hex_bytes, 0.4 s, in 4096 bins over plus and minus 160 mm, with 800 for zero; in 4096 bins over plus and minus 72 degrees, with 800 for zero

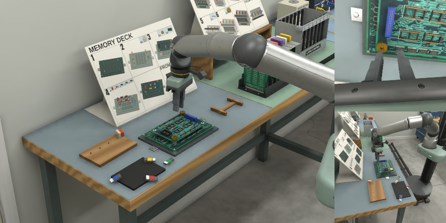R 22 934 1730, -6 100 -3, -49 -5 -87, 24. Base. Camera 1004, -1 48 88, 100 2 0

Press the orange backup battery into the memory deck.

541BB67E364E62B551C6F800800800
